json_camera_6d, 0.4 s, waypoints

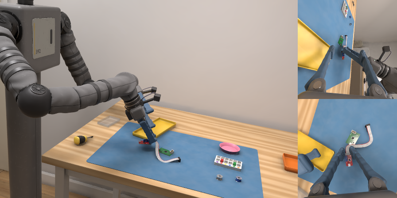R 11 155 1169, 41 83 38, 11 37 -92, 16. L 5 80 1241, 41 65 -64, -8 -67 -74, 87. Camera 548, 10 -95 -30
{"right": {"position": [0.011, 0.155, 1.169], "rotation": [0.906, -0.419, -0.057, 0.112, 0.369, -0.923], "gripper": 0.016}, "left": {"position": [0.005, 0.080, 1.241], "rotation": [0.907, -0.355, 0.226, -0.080, -0.673, -0.735], "gripper": 0.087}}

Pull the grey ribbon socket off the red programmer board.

{"right": {"position": [0.010, 0.140, 1.160], "rotation": [0.882, -0.305, -0.359, -0.209, 0.430, -0.878], "gripper": 0.000}, "left": {"position": [0.002, 0.081, 1.237], "rotation": [0.907, -0.354, 0.226, -0.080, -0.673, -0.735], "gripper": 0.044}}
